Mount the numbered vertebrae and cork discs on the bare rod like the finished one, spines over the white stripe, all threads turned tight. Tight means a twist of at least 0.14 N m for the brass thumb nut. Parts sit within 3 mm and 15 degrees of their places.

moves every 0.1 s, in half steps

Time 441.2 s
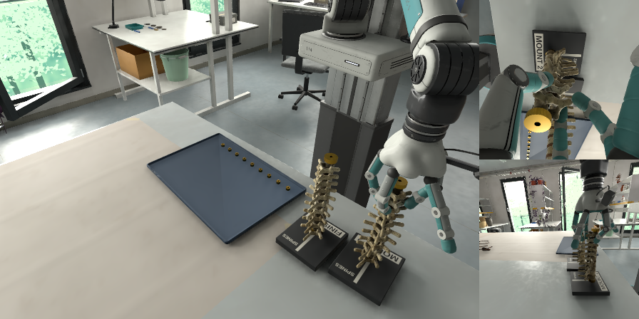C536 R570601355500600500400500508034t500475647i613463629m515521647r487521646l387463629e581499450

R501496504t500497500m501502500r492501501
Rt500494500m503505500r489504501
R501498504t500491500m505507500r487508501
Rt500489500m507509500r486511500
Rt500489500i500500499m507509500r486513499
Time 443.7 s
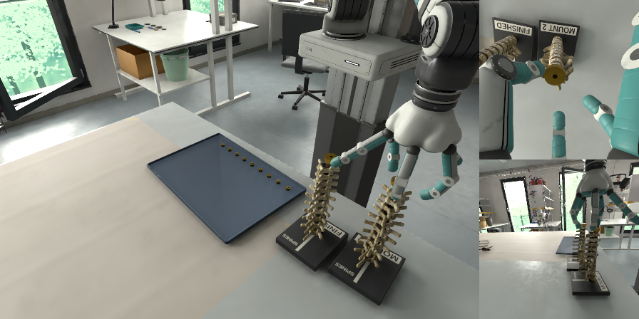C536 R571588356500600500508500400066t500459647i611464631m524533647r476533646l387463629e581494453

R502496506500410500500
R500498506500410500500
R500498506500410500500
R502498506500410500500
R502498506500414500500
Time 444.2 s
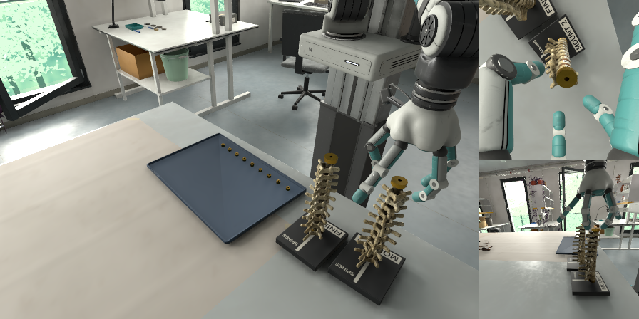C536 R571588356500600500575500434066t500459647i611464631m524533647r476533646l387463629e581493453

R502498506500422500500
R501496504500440500500
R501496504500458500500
R501498504500478500500
hold
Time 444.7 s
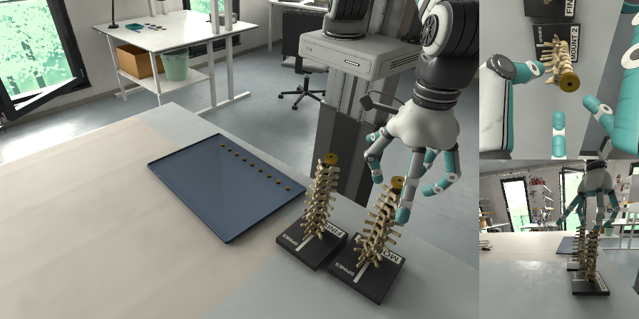C536 R571588357500600501599500486066t500459647i611464631m524533647r476533646l387463629e581493453

hold
R500508506
R500520506498502501500
R500528506
R501528504499502498500
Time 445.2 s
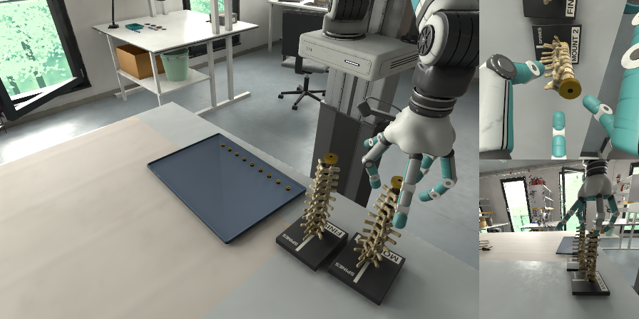C536 R571591357500600500599500485066t500459647i611464631m524533647r476533646l387463629e581494453

R500528506
R498526504500502500500
R500526506
R501524504498502501500
R501514504
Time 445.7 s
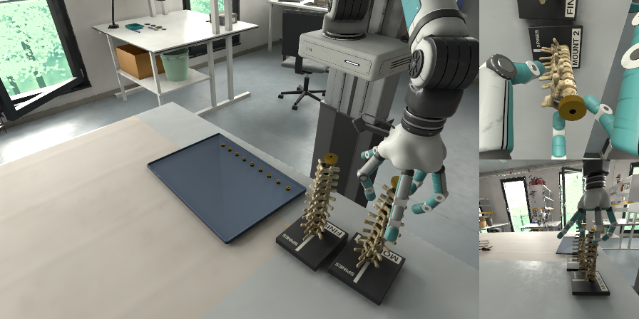C536 R571600357500600500599500484066t500459647i611464631m524533647r476533646l387463629e581497451

hold
hold
Rt500502500i502500498m499498500r501499500
Rt500505500m497495500r503496500
Rt500509500m495493500r505494500
Rt500511500i502499498m493491500r506492500
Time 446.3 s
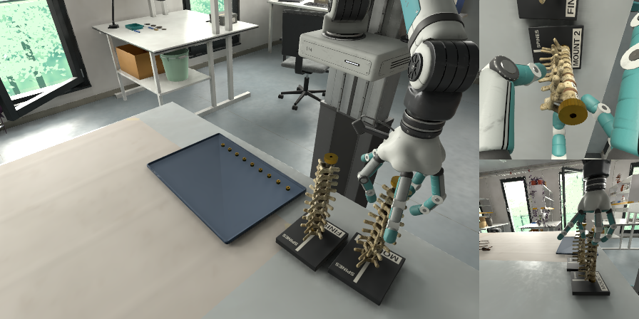C536 R571601358500600500599500483061t500462647i611464631m523531647r477531646l387463629e581497451

Rt500511500m493491500r507491500
Rt500511500m493490500r507491500
Rt500505500m496495499r506492500
Rt500505500r503496500
Rt500502499m497496498r501499499
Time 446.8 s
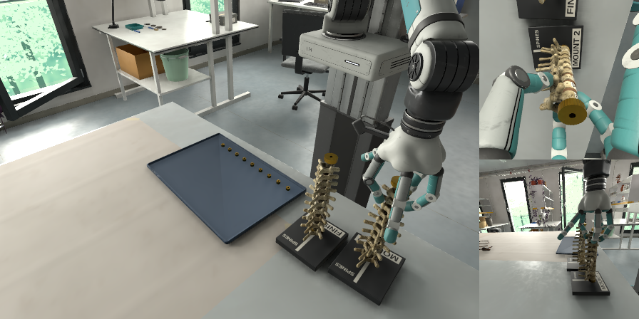C536 R571601358500600500599500483034t500476647i611464631m516521648r486520647l387463629e581497451

Rt500508496i499500501m494492496r503496497l502501502
R500496503500502500500t500509495i495501504m493491495r504495496l506502505
R501496504500506500500t500504498i493502506m495494497r501498499l507502506
R503496503500510500500t500504498i493502506m494492496r501498499l506502505
R503496503500514500500t500506498i494502505m492491496r502497499l506502505
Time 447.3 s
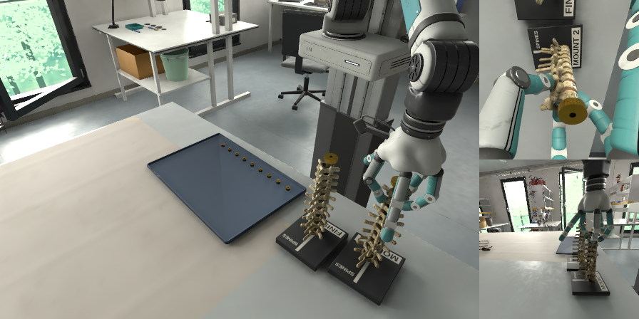C536 R571601357500600500598500478030t500478646i605466636m516520647r487517645l394465635e581497451

R503496503500514500500t500508496i495502504m491491495r504496498l506502505
R504496505500514500500t500510495m490490494r504496497l506502504
R504496505500514500500i497501502m488490493l505502504
R504496505500516500500t500511494r503496497l503501502
R504496505500516500500t500511495m486491493r502497498l504501502
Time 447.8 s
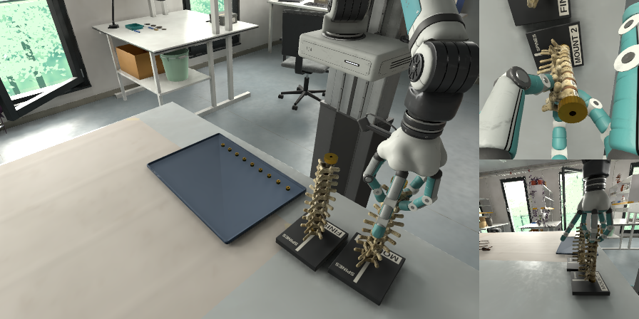C536 R571601357500600500594500466028t500479646i600468640m518518647r489516644l400468640e581497451

R504496505500514500500t500510495i498501501m486492493r502497499l501500500
R502496506499514498500
R502496506499514498500i497501502m486493494r502498499
R502496506500514500500i496501502
R503496503500514500500
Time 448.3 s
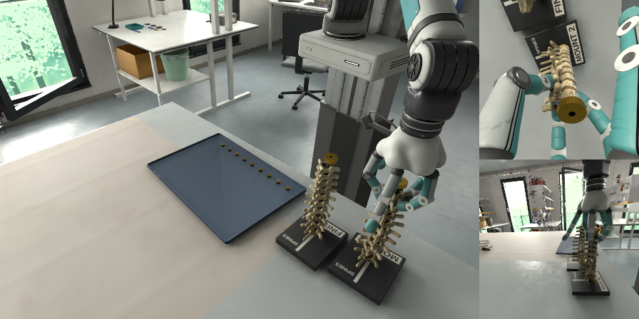C536 R571601358500600500589500455027t500479646i596469642m515519647r488515644l406469644e581496451

R503496503500512500500
R503496503500512500500t501509496i497501501m489492494r504499499
R501496504500512500500
R501496504500512500500i497501502r503499499
R501496504500512500500t501508496i497501501m488493494r503499499
